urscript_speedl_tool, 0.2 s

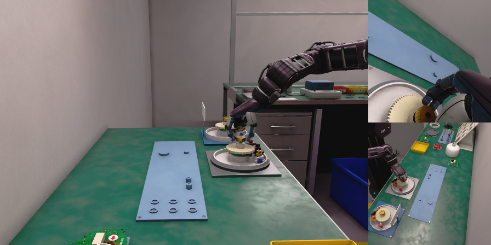R 160 252 823, 1 100 0, -93 1 36, 30, tips 12 18 104, 20 61 105, 6 61 105, -8 34 55, -18 33 49. Base. Camera 332, 0 24 97, 100 1 0

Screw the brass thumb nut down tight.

speedl(in_tool([0.000, 0.004, 0.004, 0.02, 0.01, -1.59]), a=5)
rq_move(158)
set_thumb([0.000, 0.000, 0.000])
set_index([0.000, 0.000, 0.000])
set_middle([0.000, 0.000, 0.000])
set_ring([0.000, 0.000, 0.000])
set_little([0.000, 0.000, 0.000])
set_base([0.000, 0.000, 0.00])
